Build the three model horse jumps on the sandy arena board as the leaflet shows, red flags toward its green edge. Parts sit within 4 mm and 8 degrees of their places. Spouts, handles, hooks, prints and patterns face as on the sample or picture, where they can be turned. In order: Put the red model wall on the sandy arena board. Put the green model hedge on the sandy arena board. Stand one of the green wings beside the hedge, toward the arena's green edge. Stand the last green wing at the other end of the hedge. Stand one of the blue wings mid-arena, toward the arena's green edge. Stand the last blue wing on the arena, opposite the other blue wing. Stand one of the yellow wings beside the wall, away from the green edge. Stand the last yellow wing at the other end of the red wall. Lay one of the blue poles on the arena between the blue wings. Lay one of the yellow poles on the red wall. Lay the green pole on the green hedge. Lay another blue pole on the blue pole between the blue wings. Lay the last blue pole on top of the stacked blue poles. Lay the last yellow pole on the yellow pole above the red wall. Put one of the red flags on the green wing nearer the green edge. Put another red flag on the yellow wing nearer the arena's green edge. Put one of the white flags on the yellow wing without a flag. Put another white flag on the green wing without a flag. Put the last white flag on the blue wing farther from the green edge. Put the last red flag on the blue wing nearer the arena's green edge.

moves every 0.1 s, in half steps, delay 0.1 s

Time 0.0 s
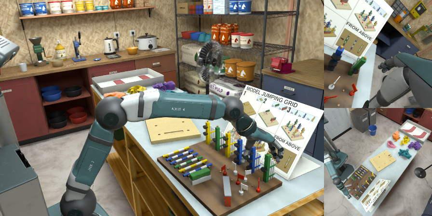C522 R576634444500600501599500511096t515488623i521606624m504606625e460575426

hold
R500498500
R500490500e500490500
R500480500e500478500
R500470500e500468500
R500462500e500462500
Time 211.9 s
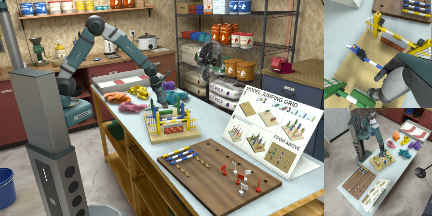C522 R497642608519574564514562423011t515529624i515565625m507544572e418524585

R519500373492492491500
R519500373489492491500m500499501
R518500372489492491500
R519500371488492492500
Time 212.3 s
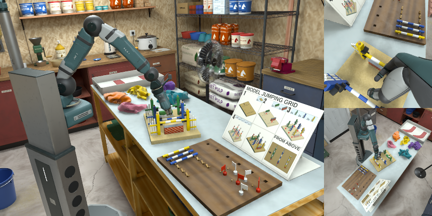C522 R501642582520577560523556420011t515529624i515565625m506544574e418524575

R519500371488492492500
R519500371486492494500
R519498373486490494500
R519498373485490495500
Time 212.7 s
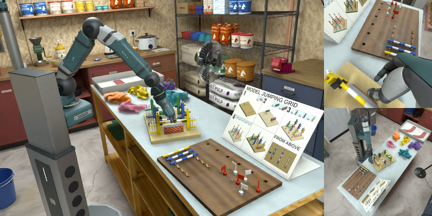C522 R506642555520582554530547417010t515529624i515565625m507543574e420525564

R518500372485488495500
R516500373483488496500
R519498373483488496500
R518502375482486498500
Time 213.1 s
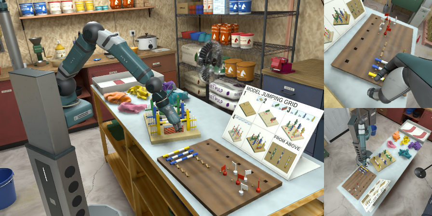C522 R510642529518587546539537415010t515529624i515565625m507543574e422530554

R518510378482486498500
R515536399486488499500
R512562424489492500500
R506570456
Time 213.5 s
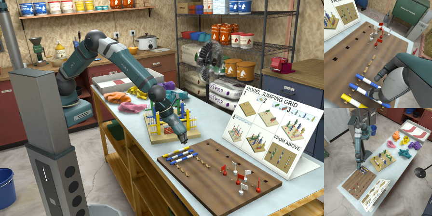C522 R513647506514592537547527416010t515529624i515565625m507543574e426538544

R501560480
R497534494499500499500
hold
hold
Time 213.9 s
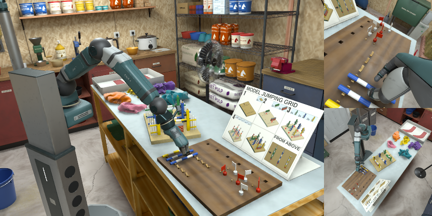C522 R514657502514592536548525416010t515529624i515565625m507543574e430546539

hold
R500516500
R499532501
R499540501
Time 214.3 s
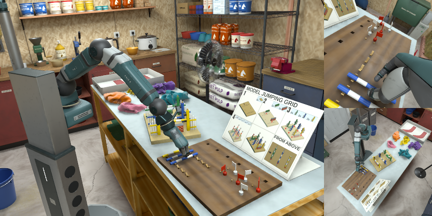C522 R514660502514592535548525416010t515529624i515565625m507543574e431546539

R500536500
R500522500
hold
hold
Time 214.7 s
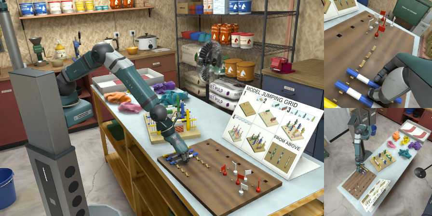C522 R514665502514592535548525416010t515529624i515564625m507543574e433550537

Rt500504500i500496500
R500502500501500501500
Rt500504500i500496500
Rt500504500i501495500
Ri501495500
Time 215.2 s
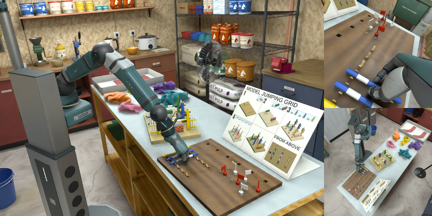C522 R514665501514592535548525416005t515532624i515561625m507543574e433551537

Rt500501500i501495500
Rt500498500i500495500
Rt500503499i500497499
Rt500505499i500496498m500500497
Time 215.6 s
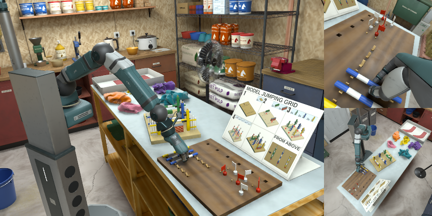C522 R514666502514592536548525416002t515533624i516557626m507543574e433551537

Rt500507499i501495498
Rt500505499m500500497
Rm500500497
Rm500500497
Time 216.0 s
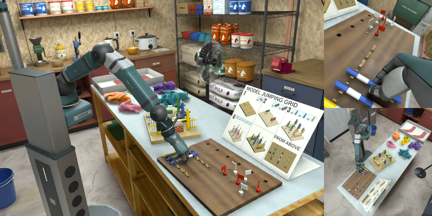C522 R514666502514592536548525416001t515535624i516557626m507543571e433551537

R499496501m500500497
R499478501
R500456503
R500434506
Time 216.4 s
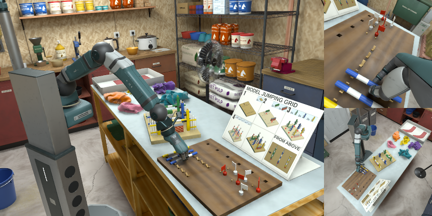C522 R514665502514592536548525416001t515534624i516557626m507544568e432549538

R500416508
R498398515503500500500
R496388528504502502500
R490404560510508502500
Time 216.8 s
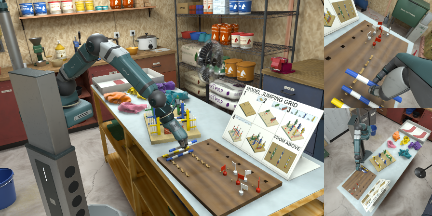C522 R513647504514592536547526416001t515534624i516557626m507544568e427540542

R485432590514514501500
R484464613518516502500
R482488625520518504500
R482500628520518504500
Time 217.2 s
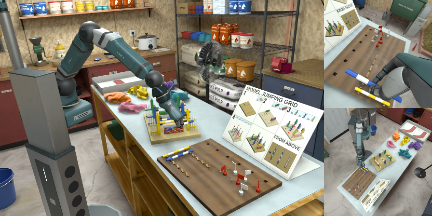C522 R511632520517589543540534415001t515534624i516557626m507544568e419528551

R482502628518518505500
R482502631520516506500
R482502631518516508500
R482502631515516508500
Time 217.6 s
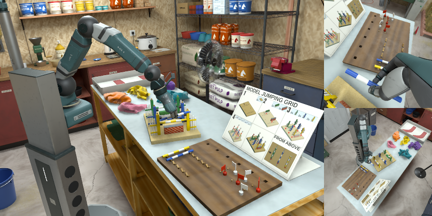C522 R507631547521583552528546416001t515534624i516557626m507544568e416523561

R482502631515514508500
R483504630514512509500
R482514625512512510500
R486542606508510509500t501505499i500496499
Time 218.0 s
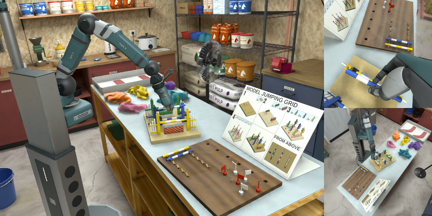C522 R503632574522578559516557419001t515534624i516557626m507544568e414521571

R490568577505506506500
R495572545503502503500
R498562521501500501500
R498536507
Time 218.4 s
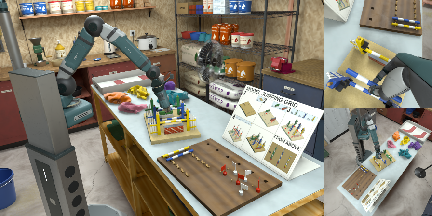C522 R500643590522576561509561421001t515535624i516557626m507544567e419525577

hold
hold
hold
R497500514500498500500
